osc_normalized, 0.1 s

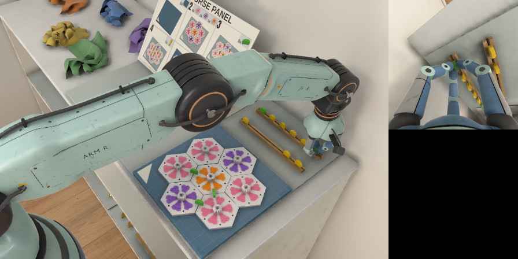R 712 -134 39, 16 0 -99, -50 86 -8, 4, tips 0 -7 146, 13 8 147, -7 4 146. Base. Camera 74 -425 776, 41 54 -73, 79 -61 -1

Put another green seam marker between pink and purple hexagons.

[-0.046, 0.016, 0.061, 0.008, 0.011, -0.028, 1.00, 0.000, 0.000, 0.000, 0.000, 0.000, 0.000, 0.000, 0.000, 0.000, 0.000, 0.000, 0.000]
